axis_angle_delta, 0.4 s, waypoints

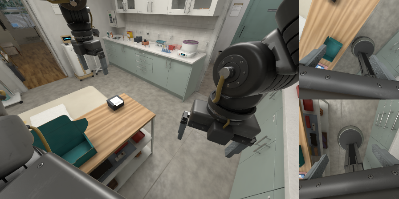R 313 -43 462, 0 0 -100, 0 -100 0, 110. L 451 444 523, 0 0 -100, 0 -100 0, 110. Base. Camera 127 34 735, 70 30 -65, 40 -92 0

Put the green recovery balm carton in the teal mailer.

right position: 0.1 0.1 0.0
left position: 0.0 0.1 0.1
base: 0.1 0.0 11.2
